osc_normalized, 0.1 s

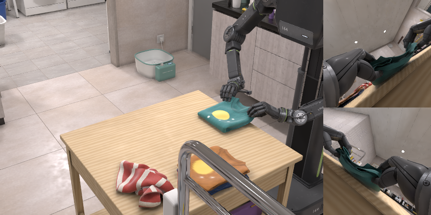R 422 -67 854, 72 54 -44, 37 25 90, 4, tips 14 33 104, 17 49 106, 3 49 104, -11 44 102, -23 46 92. L 418 73 855, 74 -50 -44, -38 22 -90, 5, tips 14 -32 103, 18 -50 105, 4 -50 105, -11 -46 103, -23 -46 92. Base. Camera 1544 1182 1776, -45 -74 -50, -85 52 -1

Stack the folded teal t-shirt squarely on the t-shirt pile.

[0.009, 0.001, 0.021, 0.001, 0.022, -0.001, 1.00, 0.000, 0.000, 0.000, 0.000, 0.000, 0.000, 0.000, 0.000, 0.000, 0.000, 0.000, 0.000, -0.001, -0.007, 0.000, 0.009, -0.002, 0.020, -0.004, 0.024, 0.000, 1.00, 0.000, 0.000, 0.000, 0.000, 0.000, 0.000, 0.000, 0.000, 0.000, 0.000, 0.000, 0.000, 0.000, 0.000, 0.000, 0.000, 0.000, 0.000]
